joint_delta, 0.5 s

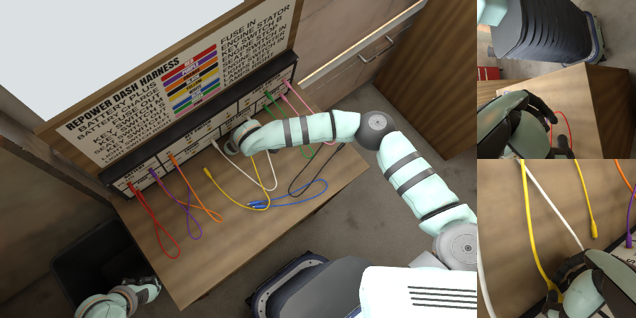R joints 87 33 -79 74 85 -75 -19, 633 -79 33, 50 -52 -70, 5 82 -57, 1, tips 14 29 90, 18 47 92, 6 38 53. L joints 58 103 -51 117 138 -70 -96, 445 344 144, 60 3 -80, 52 74 42, 10, tips 14 -23 90, 14 -56 91, 5 -36 63. Torso joints 208. Base. Camera 302 155 1075, 25 -18 -95, -59 -81 0

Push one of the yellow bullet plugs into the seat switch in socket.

R514468497442511473564499t502507497i500491494m500500500 L500500500500500500501500t500500500i499500500m500500500 B500500500
